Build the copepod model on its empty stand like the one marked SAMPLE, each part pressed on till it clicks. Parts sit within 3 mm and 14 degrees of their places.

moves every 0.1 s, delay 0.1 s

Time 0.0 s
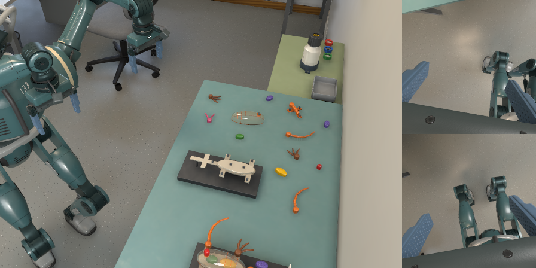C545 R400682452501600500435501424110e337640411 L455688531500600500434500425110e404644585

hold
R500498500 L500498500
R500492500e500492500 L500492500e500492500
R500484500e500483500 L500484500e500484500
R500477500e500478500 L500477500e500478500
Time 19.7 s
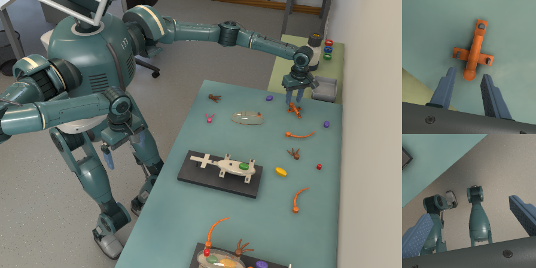C545 R446709442500600500433500425110e385637401 L596746546500600500404500472036e528685578

L500508500
L500503500
hold
hold
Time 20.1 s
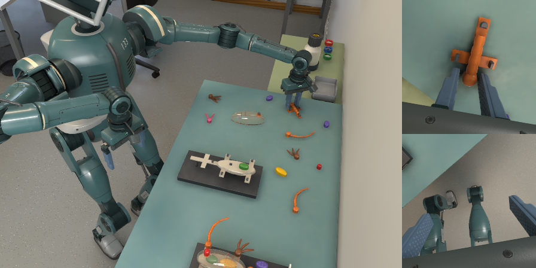C545 R446709442500600500433500425110e385637401 L596749546500600500404500472028e528686578

L500500500500500500481
hold
hold
hold
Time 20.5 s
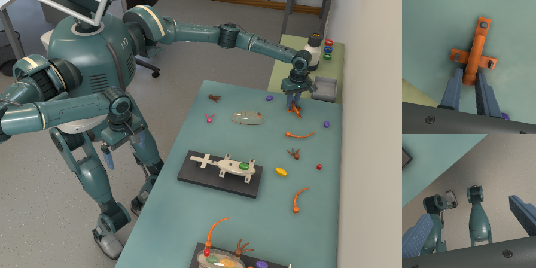C545 R446709442500600500433500425110e385637401 L596749546500600500404500472019e528686578

hold
hold
L499492499
L496483496500502500500
L487477486500509500500e499489511
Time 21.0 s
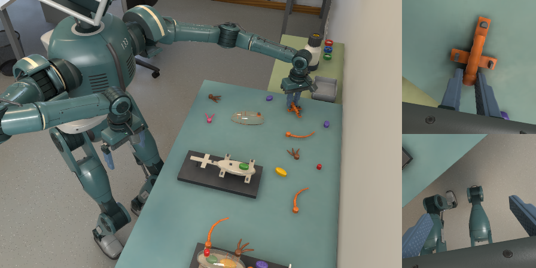C545 R446709442500600500433500425110e385637401 L595746545500600500404500473019e528685579

L477476475500517500500
R500500500 L467477465500525500500
L461478458500529500500
L457481453500532501500
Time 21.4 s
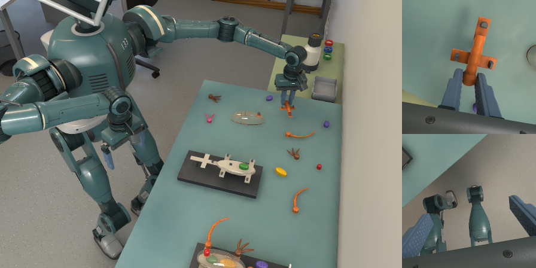C545 R446709442500600500433500425110e385637401 L582736532501600500400501506019e527682584

L456483452500533501500
L456486451500533501500
L456488451500533500500e506499481
L455489450500534500500
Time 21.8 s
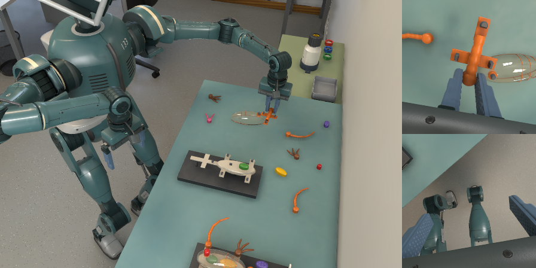C545 R446709442500600500433500425110e385637401 L563729511500600500414500552019e529682578

L455490451500534500500
L455492451500534501500
L455493450500534501500
L454493450500534500500
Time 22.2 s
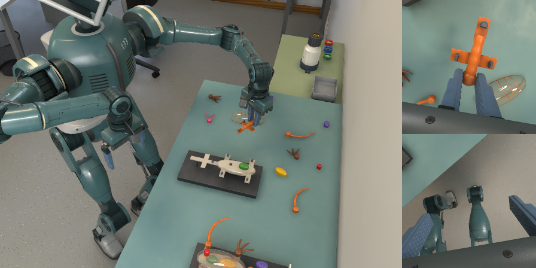C545 R446709442500600500433500425110e385637401 L544725491500600500450500587019e531683564

L454495450499534500500
L455499450499534500500e498498453
L457503451500533500500
L459506455500531500500
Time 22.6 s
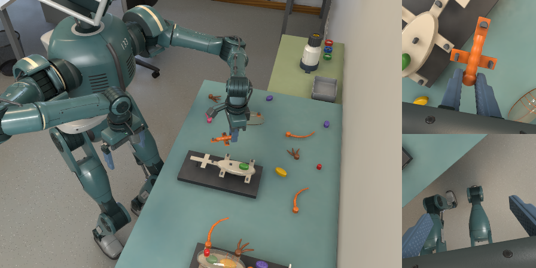C545 R446709442500600500433500425110e385637401 L525725470501600500498500600019e530683544

L464508461500527501500
L475511472499519500500
L485512482499511500500
L493508493500505500500
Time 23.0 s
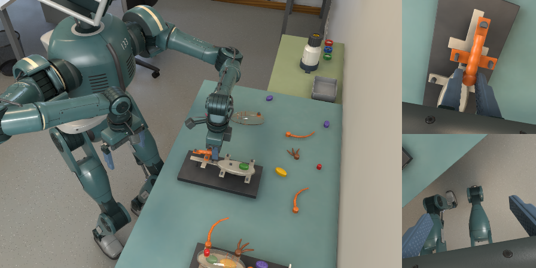C545 R446709442500600500433500425110e385637401 L512729457500600500528500596019e526685531

L498503498
hold
L500500500
hold
L500501500
L500503500499500501500
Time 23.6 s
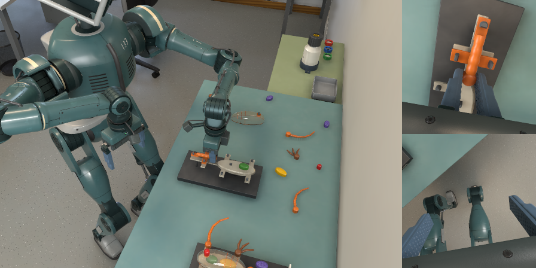C545 R446709442500600500433500425110e385637401 L512730457500600500529500596019e526685530

L499504500
L498504500
L499504500
L500506500
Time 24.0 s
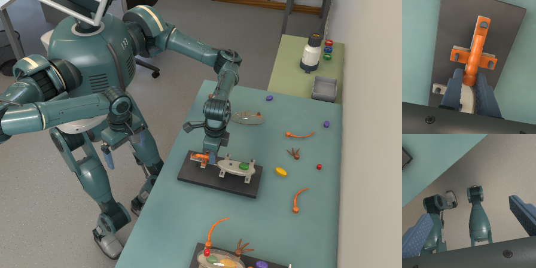C545 R446709442500600500433500425110e385637401 L512732457500600499529501596019e526686531

L500509501
L499512502
L499515502
L498520503501500500500
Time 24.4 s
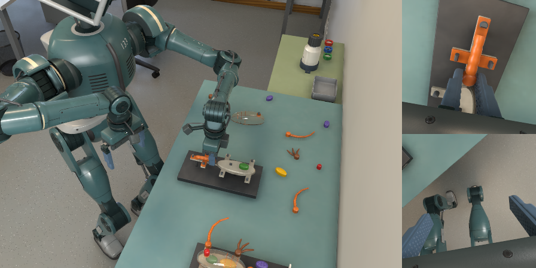C545 R446709442500600500433500425110e385637401 L512733457500600498529501596019e526687531

L498521503
hold
hold
hold
L499512503503500502500
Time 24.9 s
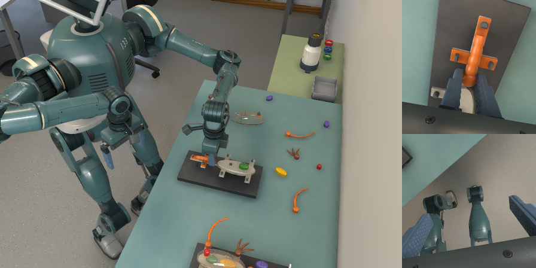C545 R446709443500600500433500425110e385637401 L512734457501600498529501596019e526688531

L499506502504501502500
L499501502
L499498501
L500497501
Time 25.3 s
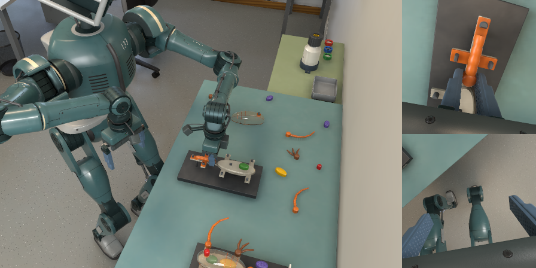C545 R447709442500600500433500425110e385637401 L512734457500600500529500596019e525687530

hold
hold
L500500500500500500500
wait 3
L500500500500500500510
L500500500500500500509
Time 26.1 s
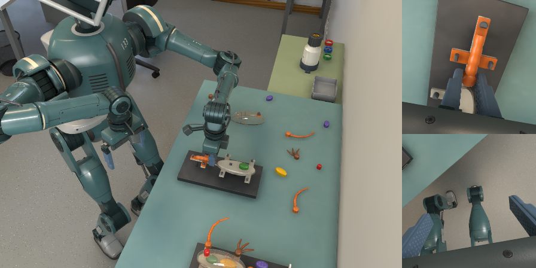C545 R446709442500600500433500425110e385637401 L512734457499600500529500596019e525687530

hold
hold
L500497501
L500490501501500500500
